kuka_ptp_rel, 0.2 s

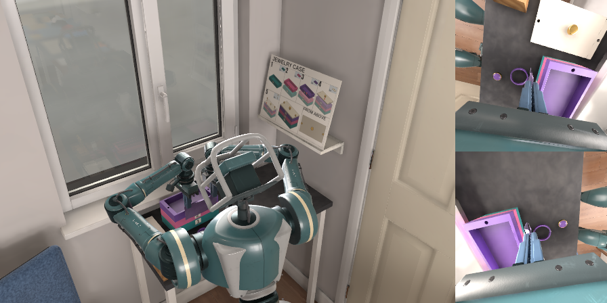R joints 100 27 -87 96 -80 96 148, 452 -77 171, 0 1 -100, -98 -20 0, 2. L joints 95 22 -80 98 96 -101 -2, 432 49 171, 0 1 -100, 98 20 0, 2. Torso joints 256. Base. Camera -859 457 1240, 78 -36 -52, -43 -90 -2

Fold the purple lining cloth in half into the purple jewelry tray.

R: PTP_REL {A1 -0.14, A2 -0.26, A3 -0.11, A4 -0.64, A5 -0.20, A6 -0.09, A7 -0.41}
R: GRIP(0.0)
L: PTP_REL {A1 -0.11, A2 -0.08, A3 -0.09, A4 -0.32, A5 -0.19, A6 0.09, A7 -0.27}
L: GRIP(0.0)
